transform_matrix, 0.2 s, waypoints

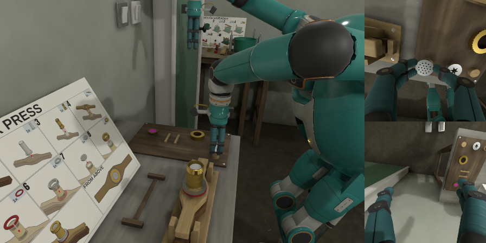R 524 -174 295, 0 0 -100, 0 100 0, 126, tips 0 -75 146, 12 74 147, -12 74 147. L 440 180 46, 1 -1 -100, -2 -100 1, 30, tips 0 24 145, 12 -23 146, -12 -24 147. Camera 518 863 473, 3 -89 -45, -100 -5 2
right matrix: -1.000 0.000 0.000 0.524 0.000 1.000 0.001 -0.174 0.000 0.001 -1.000 0.295; gripper: 0.126; thumb: 0.000 -0.075 0.146; index: 0.012 0.074 0.147; middle: -0.012 0.074 0.147
left matrix: 1.000 -0.018 0.007 0.440 -0.018 -1.000 -0.011 0.180 0.007 0.011 -1.000 0.046; gripper: 0.030; thumb: 0.000 0.024 0.145; index: 0.012 -0.023 0.146; middle: -0.012 -0.024 0.147

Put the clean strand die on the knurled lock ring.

right matrix: -1.000 0.000 0.000 0.524 0.000 1.000 0.000 -0.174 0.000 0.000 -1.000 0.295
left matrix: 0.998 0.067 0.001 0.446 0.067 -0.998 -0.007 0.205 0.000 0.007 -1.000 0.078; gripper: 0.015; thumb: 0.000 0.018 0.144; index: 0.012 -0.019 0.145; middle: -0.012 -0.019 0.145
